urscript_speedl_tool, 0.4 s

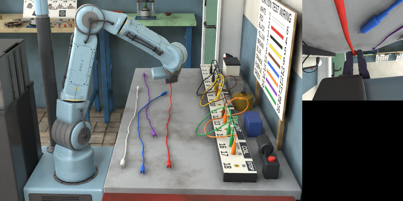R 75 550 1558, -1 73 68, -99 7 -9, 10. Base. Camera 597, 0 38 93, 100 1 0

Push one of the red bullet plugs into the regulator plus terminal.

speedl(in_tool([-0.068, -0.032, -0.049, -0.04, 0.44, -0.60]), a=5)
rq_move(255)
set_base([0.000, 0.000, 0.000])
